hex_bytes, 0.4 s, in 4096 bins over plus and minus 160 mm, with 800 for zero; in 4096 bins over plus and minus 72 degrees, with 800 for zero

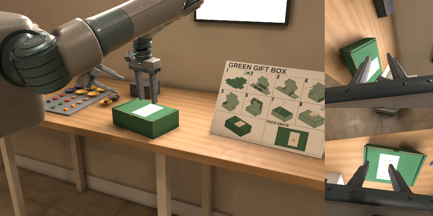R -70 486 1324, 6 100 7, -74 0 67, 60. L -198 454 1412, 67 57 49, 40 -82 40, 50. Base. Camera 633, -1 37 93, 100 3 0

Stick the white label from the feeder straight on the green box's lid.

84162C67C7FD8028018848958D67C28008008009B7800800800
